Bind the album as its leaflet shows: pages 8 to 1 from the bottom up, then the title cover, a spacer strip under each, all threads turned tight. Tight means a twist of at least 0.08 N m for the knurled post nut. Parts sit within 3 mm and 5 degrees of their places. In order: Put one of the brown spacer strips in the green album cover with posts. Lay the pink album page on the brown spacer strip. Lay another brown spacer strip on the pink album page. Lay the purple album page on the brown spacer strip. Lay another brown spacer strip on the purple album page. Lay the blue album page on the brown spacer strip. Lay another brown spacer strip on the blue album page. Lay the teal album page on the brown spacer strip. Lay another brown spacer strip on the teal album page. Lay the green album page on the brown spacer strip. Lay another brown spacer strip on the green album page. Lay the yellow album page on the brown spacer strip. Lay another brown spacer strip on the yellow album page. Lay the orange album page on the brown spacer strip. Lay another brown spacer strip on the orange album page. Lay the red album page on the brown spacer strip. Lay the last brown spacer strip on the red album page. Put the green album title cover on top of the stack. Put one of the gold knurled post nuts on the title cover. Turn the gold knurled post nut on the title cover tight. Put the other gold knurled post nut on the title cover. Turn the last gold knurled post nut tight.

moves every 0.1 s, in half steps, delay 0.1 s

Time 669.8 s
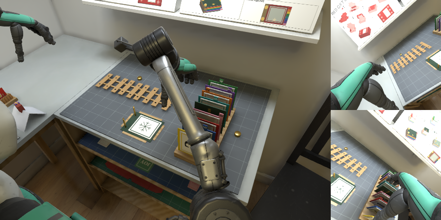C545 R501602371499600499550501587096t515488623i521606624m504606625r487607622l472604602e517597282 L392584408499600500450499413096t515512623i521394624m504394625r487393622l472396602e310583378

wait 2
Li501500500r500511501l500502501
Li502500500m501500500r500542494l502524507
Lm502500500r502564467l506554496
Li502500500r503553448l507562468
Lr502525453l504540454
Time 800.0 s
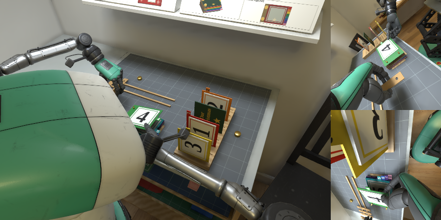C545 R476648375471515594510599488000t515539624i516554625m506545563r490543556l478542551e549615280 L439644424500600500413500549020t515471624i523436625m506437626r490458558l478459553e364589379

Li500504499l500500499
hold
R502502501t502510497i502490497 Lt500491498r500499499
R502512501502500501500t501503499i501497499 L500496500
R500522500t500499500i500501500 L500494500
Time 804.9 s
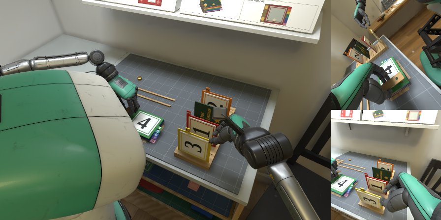C545 R528623344452583527549499587005t515533624i515561626m507543574r490540566l478539560e556603228 L456647399501600500414501551020t515471624i523436625m506437626r490457556l478459552e363588377

hold
hold
R498506499500498500500 L498502499503500499500
R496516500 L498504499
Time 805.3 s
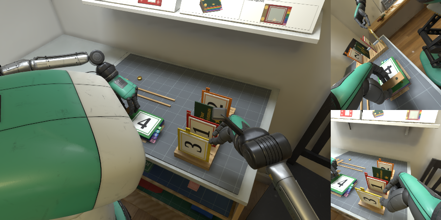C545 R528623344452583527549500587005t515533624i515561626m507543574r490540566l478539560e556603228 L456648399501600500414501551020t515471624i523436625m506437626r490457556l478459552e363587377

R492522503 L500506500
R489522506 L500510500
R486522507 L500514500
R487520505t500503500i501496500 L500516500t500494499i500502500m500504499r500500501
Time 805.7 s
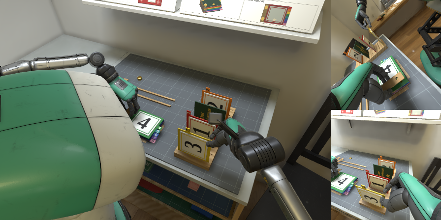C545 R526627345452583527548500588005t515533624i515561626m507543574r490540566l478539560e557604228 L456649399501600501414501551020t515471624i523436625m506437626r490457556l478459552e363587377

R491514505t500505500i501494500 L500516500t500498500i500501500m500501500r500501500
R494508504t500505500i501494500 L498516499t500501500i500499500m500499500r500500499
R497504501t500505500i501493500 L498510499t500501500i500499500m500499500r500500499
Rt500505500 L500504500t500502500i500498500m500498500
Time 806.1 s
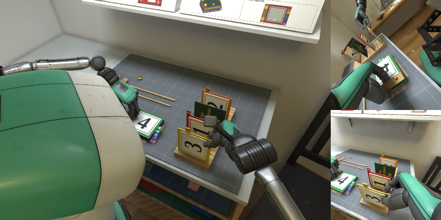C545 R524630346452583527548500588000t515537625i516555626m507543574r490540566l478539560e557605230 L456653399501600501414501551022t515473624i523435626m507436626r490457556l478459552e363588378

Rt500503499i500496499 Lt500502500i500497500m500497500
Rt501507497i501492497m500500498r500500498l501501498 L500496500t500505500i500494500m500493500r500500502l500501501
Rt501512495i502487494m500500497r500500497l501500497 L500484500t500504500i500493500r500503503l500501504
Rt501513495i502487495 L498468506i500496500m500496499r500502506l500501503
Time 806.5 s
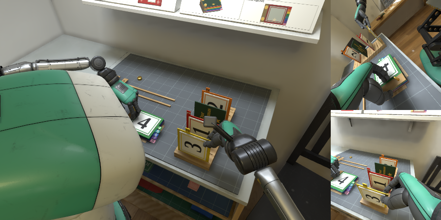C545 R524630346452583527548500588000t515538624i516553626m507543573r490540564l479539558e557605230 L456652399501600501414501551032t515477624i524429626m507429626r490458558l478460553e363588378

Rt501514495i502487495m500500497r500500497l501500497 L490452530i500499500r500501503l501502504
Rm500500497r500500497 L480446559r500500503l501502503
R500496500t501513496m500500497l501500497 L474464582r500500502l501501503
R499492502m500500497r500500497l500500498 L470488598499498502500
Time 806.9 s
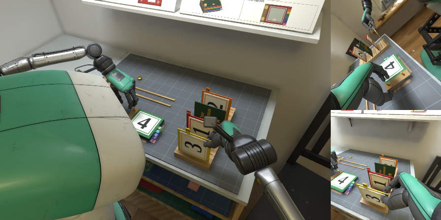C545 R524630346452583527548500588000t515538624i516553626m507543570r490540561l479539556e557605230 L453643408502600501414501551034t515478624i523428626m507428625r490459562l479462557e363588378

R499484502 L468502604r500500502l500500502
R500478500m500500497r500501497l500500498 L466504603501498503500r500500502
R501474498 L467506601501498503500l500500501
R501472498m500500497l500501498 L467510601r500500502l500499501
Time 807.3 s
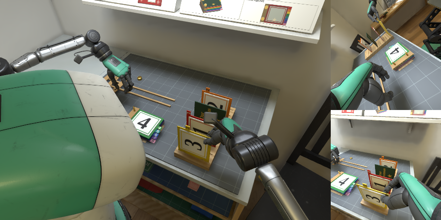C545 R524626346452583527548500588000t515538624i516553626m507543566r490540558l479539553e557604230 L445643432500600500413500550034t515478624i523428626m507428625r490459564l478462559e370593386

R500472500e500482504 L468516604501498503500
R500474500m500501498r500501499 L469520600501496503500
R500480500 L475528581
R500488500m500501499l500501499 L481530557
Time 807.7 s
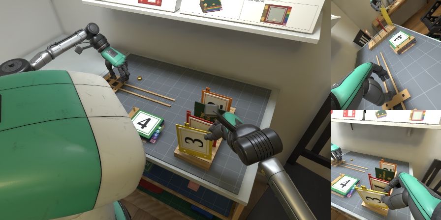C545 R524622346452584527548500588000t515539624i516553626m507544564r490541557l479540552e557602230 L439646450500600500412500548034t515478624i523428626m507428625r490459566l478461560e377599393

R498494499m500501499r499501499 L489524532
L495516513
L499508502
hold
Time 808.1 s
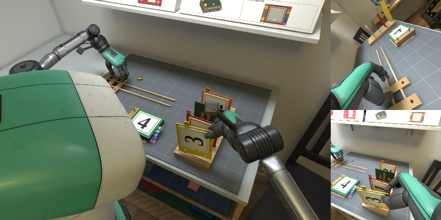C545 R524620346452583527548500588000t515539624i516553626m507545563r490542556l478541551e557601231 L437651456499600500412499548034t515478624i523428626m507428625r490459566l478461560e382603397

hold
hold
R497476501498502504500 L499512502
R495456502497506507500 L497526501
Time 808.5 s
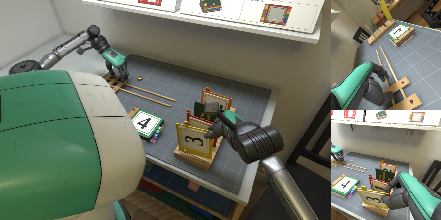C545 R524620346452583527548500587000t515539624i516553626m507545563r490542556l478541551e557601231 L437651456499600501412499548034t515478624i523428626m507428625r490459566l478461560e382603397

R486452507494512515500 L498534499
R478460510493520523500 L498532499
R474476511491524527500 L500528500
R476492512493524527500 L500520500t500497500i500503500m500502500
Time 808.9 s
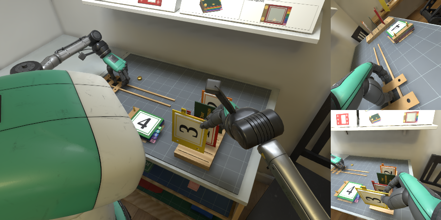C545 R521611348444578529557511581000t515539624i516553626m507545563r490542556l478541551e557597235 L437658456499600500412499548034t515478624i523428626m507428625r490459566l478461560e383604397

R475504513492524529500 L500514500t500495500i500506500m500505500
R473508513492524529500 L500508500t500495500
R471512512491522527500 Lt500495500i500506500m500505500
R471512512491522527500 Lt500498500i500502500m500502500
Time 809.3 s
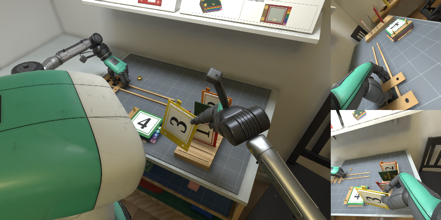C545 R515611351435567535567528569000t515539624i516553626m507545563r490542556l478541551e558596239 L437661456500600500412499548026t515473624i524432626m507432625r490459566l478461560e383604397

R473512513490524528500 Lt500495499i500504499m500502499l501500499
R472514514492526529500e500496515 Lt501490497i499507498m499505498r500500497l501500497
R472514514493524527500 Lt501487497i499509498m499506498
R470514514491524527500 Lt501489497
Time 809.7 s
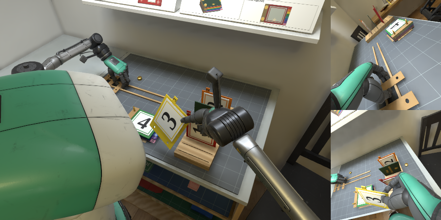C545 R508614354429554545570548553000t515539624i516553626m507545563r490542556l478541551e558596243 L437661456500600500412500548020t515469624i524434626m506434625r490459564l479461557e383604397

R468516515491524527500 L500496500m500506498r500500497l500500498
R470516516493526527500 L498488499l501500498
R470516516493526527500t503513495r500501500l500501500 L499466491m500506498r499500497l501499498
R468516515491526527500 L502448475r499500497l500499498
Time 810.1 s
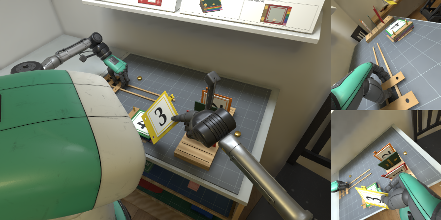C545 R501617358429543555567565536000t515539624i516553626m507545563r490542556l478541551e558597248 L437658456499600500412499548020t515470624i524435626m506435625r490460561l479460555e382603397

R468518515491524527500 L502442444
R467518517493524527500 L504448417t501489497r500499497l500500498
R467518517493526527500 L505460400498500499500
R467518517491526527500 L505472396r500499498l500499498
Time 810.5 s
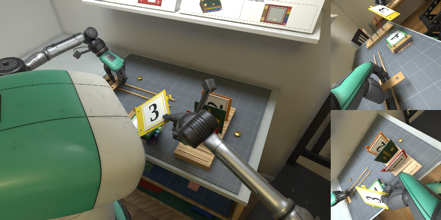C545 R495620361431534564559578522000t515539624i516553626m507545563r490543556l478542551e558598254 L438648443499600501412499548020t515470624i524435626m506435625r490459558l479460553e374596391

R468520519491524527500 L504482408e458468450
R467522521491524527500 L504490428
R467522523490524528500e490506539 L501494455r500499499l500499499
R467522523492524529500e492510536 L500498478497502501500
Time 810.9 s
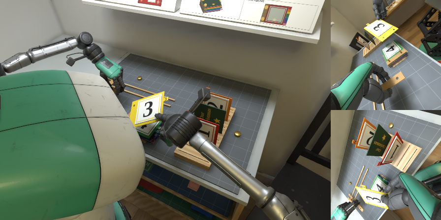C545 R488625367439525575543590505000t515539624i516553626m507545563r490543556l478542551e556601264 L439644425499600501412499548020t515470624i524435626m506435625r490458557l478459551e364588379

R467522523493524527500e488518538 L499500491
R467526523490524528500 L502500496498500499500
R467530523490524528500 L500498500
R467538521491524527500
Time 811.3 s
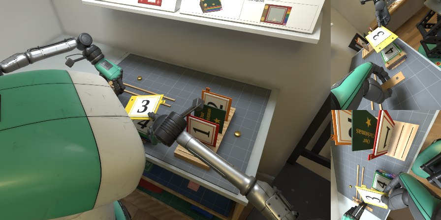C545 R481631372449519584523597492000t515539624i516553626m507545563r490543556l478542551e553606272 L439644424499600500413500549020t515470624i524435626m506435625r490458556l478458551e364588379

R473544519493520521500
R479546513496514516500
R491534507498508510500
R497518501
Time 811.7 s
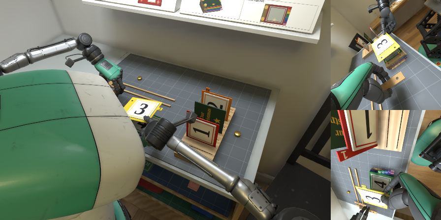C545 R477639375456517588511599487000t515539624i516553626m507545563r490543556l478542551e551611276 L439645424499600499413500549020t515470624i524435626m506435625r490458556l478458551e364588379

hold
hold
hold
R499510497497500497500
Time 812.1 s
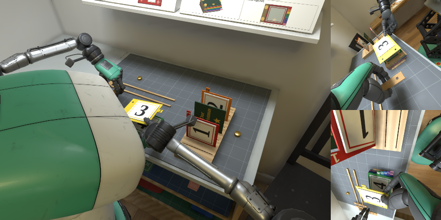C545 R477640375457516589510599487000t515539624i516553626m507545563r490543556l478542551e550613276 L439644424499600499413500549020t515470624i524435626m506435625r490458556l478458551e364588379

R497520497495500496500
R497518497497500497500
R499514497
R500512500
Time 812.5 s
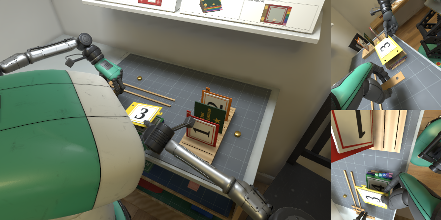C545 R476644375457519588512598485000t515539624i516553626m507545563r490543556l478542551e550614277 L439644424499600499413500549020t515470624i524435626m506435625r490458556l478458551e364588379

R500514500
R500518500
R501520498501500503500
R501514498 Lt500489497m500505499r500499500
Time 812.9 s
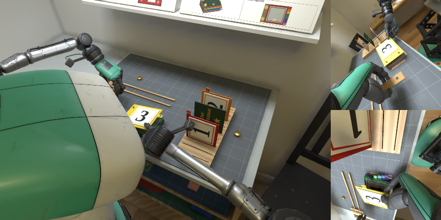C545 R476648375457518588511598485000t515539624i516553626m507545563r490543556l478542551e550616277 L439644424499600499413500549020t515470624i524435626m506435625r490458556l478458551e364588379

hold
hold
hold
R500508500t501506498i501493498e500498500 L500496500
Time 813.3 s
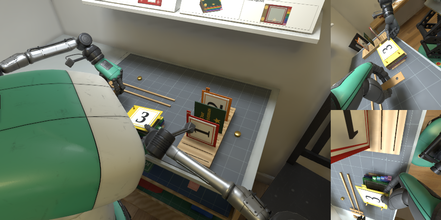C545 R476649375457518588511598485000t515539624i516553626m507545563r490543556l478542551e550617276 L439644424499600499413500549020t514470624i524436626m507435625r490457556l478458551e364588379

R500516500502500501500t499500500i500499500e501502498 L500494500
Rt500499500i500501500e501504498 L500492500t501490497i499506498m500505498
Rt500499500i500502500 L498492499
Rt501498500 Li499505498
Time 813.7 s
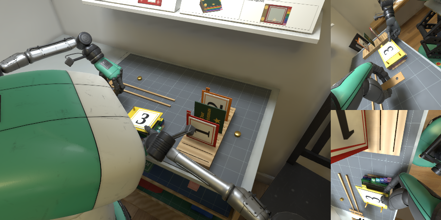C545 R477651375457517589511598486000t515537624i516555626m507545563r490543556l478542551e550617276 L439643424499600499413500549020t514470624i523436625m507435625r490457556l478458551e364588379

R501500498t501498500i500503500 Li499505498
R504498491t500494500i499507499m500498503r500499502l501498502 Lt502488497i500506499
R508496480t500496500m500499503r500498506l500499503
R516492466m500499508r500499505l501498505 Lm499505498
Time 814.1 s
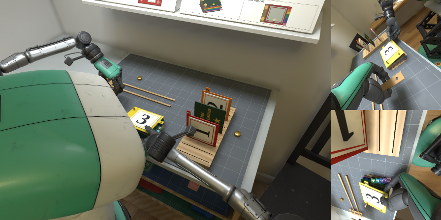C545 R477651374457517589511598486004t515533624i516559626m507544564r490542557l478541552e550617275 L438643424499600499413500549020t514470624i524436625m507435625r490457556l478458551e364587378

R523486455t500501500i499500500m500500505r500499503l500499503 L503498497
R528460460500494494500t500501500i500499500r500500502l501498504 L509498489
R531436472502486486500i500498500m500500502r500500502 L514498478t501490497
R532426485505480478500r500500502l501499503 L524496462
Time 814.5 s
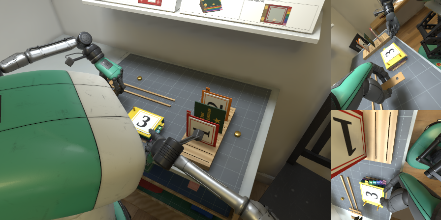C545 R482645365455518587514598487005t515533624i515562625m507544570r490541562l478539557e554615267 L440643422499600499413500549020t515470624i524436626m506435625r490457556l478458551e364587378

R534430492506476474500m499500502r500500502 L535496447
R536436496505472472500m499500502r500500502 L540496441
R537442500506472470500m500500502r500500502e504452480 L543498440501500498500
R534446501508474471500m500500502l500501501e503460482 L542504442
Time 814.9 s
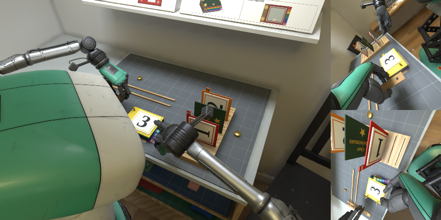C545 R489631363444525579534594495005t515533624i515561625m506543572r490541565l479538559e557604261 L447642411499600500413499549020t515470624i524436626m506435625r490457556l478458551e363586377

R533448503507474473500m500500502e502468484 L539510443t502488497i498506498
R535454504505474472500 L530518454
R538454507506474470500 L522520468
R540460508508472471500 L511518483
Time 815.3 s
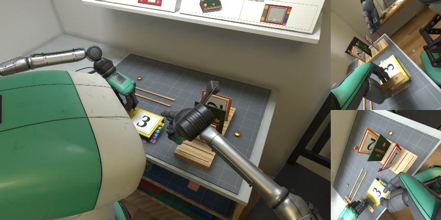C545 R498619364435535567555583510005t515533624i515561625m506543574r490541566l479539560e557595258 L455646400500600500413500549020t515470624i523436626m506435625r490457556l478458551e363586377

R541462511508472471500 L504512495
R543466511508474471500 L501506498
R544468514509474473500
R546474515509474473500
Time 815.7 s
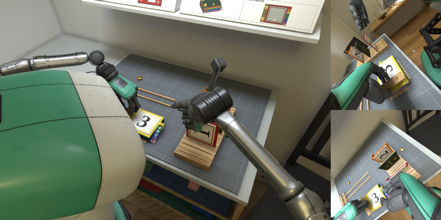C545 R505613366431544557566571525005t515533624i515561625m506543574r490541566l479539560e557593257 L456648399500600500413500549020t515470624i523435626m506435625r490457556l478458551e363586377

R548478516508474471500
R551482519510474472500
R552484520510474472500
R554490521510474472500
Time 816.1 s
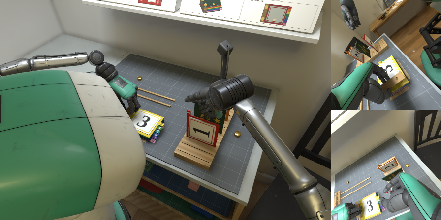C545 R517609369431557545572553545005t515533624i515561625m506543574r490541566l479539560e556592258 L456648399500600500413500549020t515470624i523435626m506435625r490457556l478458551e363586377

R554494521510474472500
R556500521509474473500
R560502523512474472500
R561506525512474472500
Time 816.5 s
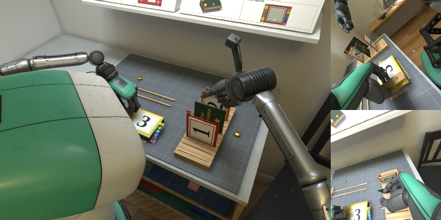C545 R528609373434566537571537560005t515533624i515561625m506543574r490541566l479539560e556593259 L456647399500600500413500549020t515470624i523435626m506435625r490457556l478458551e363586377

R563510526512474472500 Lt500489497
R565516527512472472500
R566522528512474472500
R563530531512474472500
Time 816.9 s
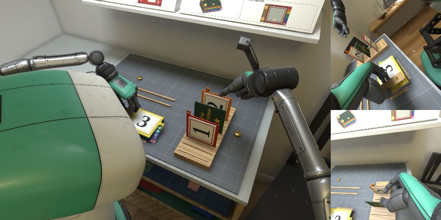C545 R544613379443577530561516578005t515533624i515561625m506543574r490541566l479539560e556598264 L456647399500600500413500549020t514470624i523436626m506435625r490457556l478458551e363586377

R556536532511474474500
R537544531509480478500
R517546527507486483500
R502534516504492491500
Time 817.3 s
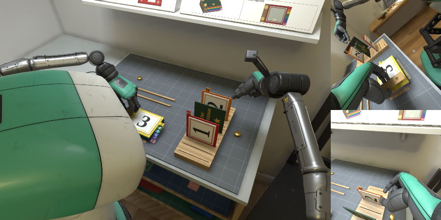C545 R552621385450583527550503586005t515533624i515561625m506543574r490541566l479539560e554601269 L456648399500600500413500549020t514470624i523436626m506435625r490457556l478458551e363586377

R497516507
R497506501
hold
hold
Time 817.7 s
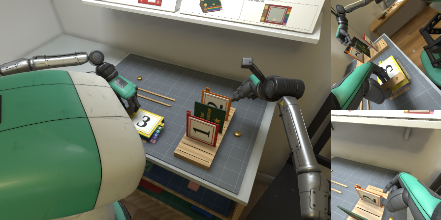C545 R552624387452584526548500588005t515533624i515561625m506543574r490541566l479539560e554604270 L456647399500600500413500549020t514470624i523436626m506435625r490457556l478458551e363586377

hold
R497500501 L498502499499500497500
R492504503 L498504499499498497500
R487512505e500498500 L497506501
R486520507 L500510500t501492498i500505499m500504499
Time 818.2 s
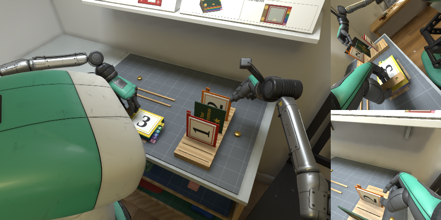C545 R551626387452584526549500587005t515533624i515561625m506543574r490541566l479539560e554604270 L455648399501600499412501548020t514470624i523436626m506435625r490457556l478458551e363586376

R489522506 L500516500t500497500i500502500m500501500
R489520506t500503500i500498500 L501520498t500501500i500499500m500499500
R491514505t500505500i501496500 L500514500t500501500i500499500m500499500
R492508503 Lt500501500i500498500m500498500
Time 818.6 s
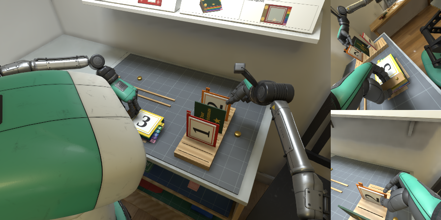C545 R549629389452584526548500587003t515534624i516560625m506543574r490541566l479539560e554605271 L456652399501600499412501548022t514472624i523435626m506434625r490457556l478458551e363586377

Rt500505500i501496500 Lt500502500i500497500m500497500
Rt500504500i500496500 L498496499t500505500i500494500m500495500r500501501l500501501
Rt500504500i500496500 L498484499t501505500i500495500r500500503l500500503
Rt500502499i500498499 L497470507r500501504l500501504
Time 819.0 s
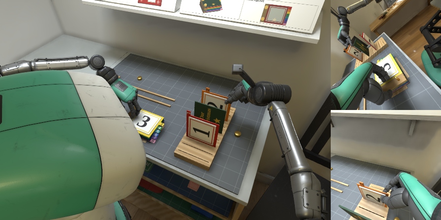C545 R548630389452584526549500587000t515538625i516556626m506543574r490541566l479539560e554605271 L455651399501600499412501548029t514475624i523430626m506430625r490458557l478458551e363586377

Rt500507497i501494497m500500498r500500499l500500498 L486458533r500501503l501503504
Rt501512495i502489495m500500497r500500497 L471456559r500503504l501502505
R500500500t501513495i502488495l501500497 L462470580r500502504l500500503
Rt501512496m500500497r500500497 L459488589l500499503
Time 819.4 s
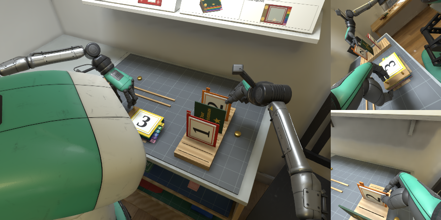C545 R548630389452584526549500587000t515540624i516555625m506544572r490541564l478539558e554605271 L451643408501600500412501548034t515477624i523428626m506429625r490460562l479461557e363586377

R500496500t501511496i502489496m500500497r500500497l501501497 L457500593501500503500r500500502l500500502
R500490500m500500497 L455504592r500500502
R500484500m500500497r500500497l500500498 L454504594
R500480500m500500497r500501497l500500498 L454504594r500500502
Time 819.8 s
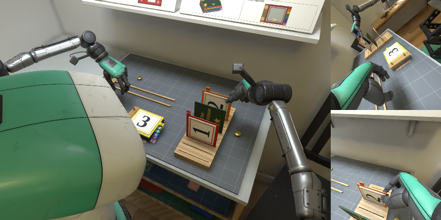C545 R548629389452584526549500587000t515540624i517555625m506544569r490541560l479540555e554605271 L441643430501600499412501548034t515477624i523428626m506429625r490460565l478461559e367591383

R500474500 L457506593
R498470499m500500497r500501497l500501498 L457510593501500503500
R498470499 L457514593
R500474500 L459518589
